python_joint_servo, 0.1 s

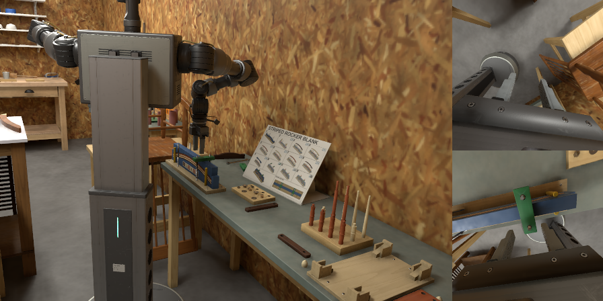R joints 81 32 -122 138 -70 -32 69, 298 -235 173, 1 0 -100, -83 -56 -1, 55. L joints 106 46 -117 121 -71 2 53, 447 316 307, 0 0 -100, 95 -32 0, 48. Torso joints 895. Base. Camera -1454 -441 667, 96 4 -27, 6 -100 5
right.servo_j([1.414, 0.553, -2.123, 2.406, -1.216, -0.560, 1.202])
right.gripper.move(0.055)
left.servo_j([1.857, 0.804, -2.045, 2.104, -1.244, 0.038, 0.930])
left.gripper.move(0.048)
torso.move(0.895)
base.move(0.000, 0.000, 0.000)

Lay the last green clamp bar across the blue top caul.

right.servo_j([1.478, 0.688, -2.099, 2.334, -1.169, -0.455, 0.835])
left.servo_j([1.858, 0.800, -2.044, 2.105, -1.245, 0.039, 0.935])
